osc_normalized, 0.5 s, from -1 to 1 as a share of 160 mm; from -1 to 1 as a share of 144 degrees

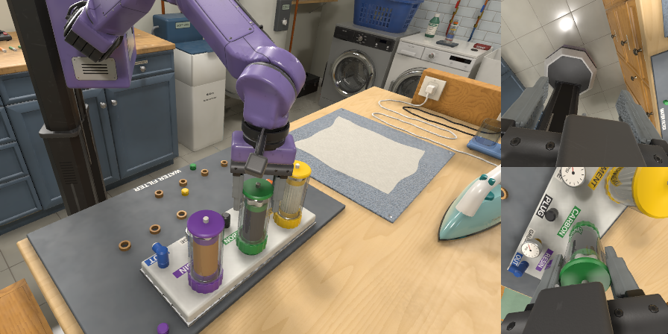R 375 -714 153, 0 0 -100, 98 -20 0, 55. L 417 -75 247, 0 0 -100, 0 -100 0, 94. Base. Camera 244 -1114 509, 23 79 -56, 97 -22 8

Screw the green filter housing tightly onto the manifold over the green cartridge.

[-0.004, 0.002, -0.002, 0.000, 0.000, -0.382, -0.03, 0.000, 0.000, 0.000, 0.000, 0.000, 0.000, -1.00, 0.000, 0.000, 0.000]
